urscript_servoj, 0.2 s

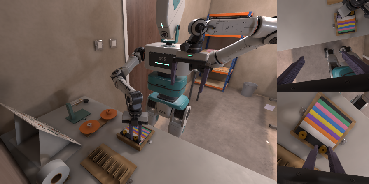R joints 70 -2 -77 64 66 -93 32, 498 48 57, 0 0 -100, -51 86 0, 32. L joints -22 130 56 123 134 -89 60, 304 216 350, 0 0 -100, 0 -100 0, 128. Torso joints 383. Base. Camera 904 367 623, -71 -52 -47, -59 80 0
servoj([1.2292, -0.0340, -1.3424, 1.1085, 1.1572, -1.6177, 0.5616]) # right
rq_move(191) # right
servoj([-0.3883, 2.2674, 0.9717, 2.1519, 2.3472, -1.5557, 1.0445]) # left
rq_move(0) # left
set_torso([0.383])
set_base([0.000, 0.000, 0.0000])

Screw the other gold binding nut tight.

servoj([1.2520, -0.0371, -1.3783, 1.0983, 1.1914, -1.6028, 0.0622]) # right
